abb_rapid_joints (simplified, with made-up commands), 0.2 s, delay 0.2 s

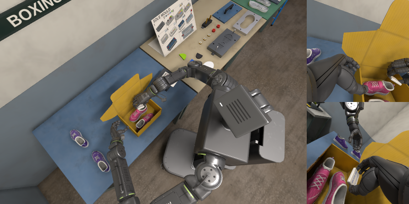R joints 31 42 -43 126 41 -60 13, 470 -70 141, 23 16 -96, 66 70 28, 42, tips 13 13 104, 18 69 105, 3 66 105, -10 63 102, -23 65 92. L joints 76 55 -95 104 106 -21 41, 520 81 163, -23 -79 -57, -97 20 13, 49, tips 12 -8 105, 18 -70 106, 3 -70 106, -10 -71 103, -23 -72 92. Torso joints 732. Base. Camera 280 266 1084, 12 -38 -92, -95 -31 1
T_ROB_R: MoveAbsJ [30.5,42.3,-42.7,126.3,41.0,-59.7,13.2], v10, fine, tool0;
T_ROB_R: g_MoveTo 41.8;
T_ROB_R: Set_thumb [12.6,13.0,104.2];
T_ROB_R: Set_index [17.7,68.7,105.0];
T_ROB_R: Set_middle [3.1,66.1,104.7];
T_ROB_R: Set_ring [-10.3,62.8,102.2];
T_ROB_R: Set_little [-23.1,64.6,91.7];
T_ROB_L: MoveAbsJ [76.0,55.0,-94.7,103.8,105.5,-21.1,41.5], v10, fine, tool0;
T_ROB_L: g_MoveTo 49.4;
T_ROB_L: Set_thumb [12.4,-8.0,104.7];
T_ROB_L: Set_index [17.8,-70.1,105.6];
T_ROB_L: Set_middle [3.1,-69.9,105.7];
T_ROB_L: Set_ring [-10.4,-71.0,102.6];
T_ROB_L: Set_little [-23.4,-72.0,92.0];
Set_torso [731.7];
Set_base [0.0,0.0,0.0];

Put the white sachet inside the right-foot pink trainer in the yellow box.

T_ROB_R: MoveAbsJ [36.3,38.5,-49.3,122.3,37.0,-73.6,14.0], v150, fine, tool0;
T_ROB_R: g_MoveTo 26.8;
T_ROB_R: Set_thumb [13.6,23.9,102.5];
T_ROB_R: Set_index [17.4,61.7,104.4];
T_ROB_R: Set_middle [3.4,62.5,104.4];
T_ROB_R: Set_ring [-10.3,62.7,102.2];
T_ROB_R: Set_little [-22.7,65.0,91.7];
T_ROB_L: MoveAbsJ [75.9,55.0,-94.7,103.8,105.5,-21.1,41.4], v10, fine, tool0;
T_ROB_L: g_MoveTo 49.8;
T_ROB_L: Set_thumb [13.1,-8.2,104.7];
T_ROB_L: Set_index [17.8,-70.7,105.5];
T_ROB_L: Set_middle [3.2,-69.9,105.7];
T_ROB_L: Set_ring [-10.4,-71.1,102.6];
T_ROB_L: Set_little [-22.8,-71.7,91.9];
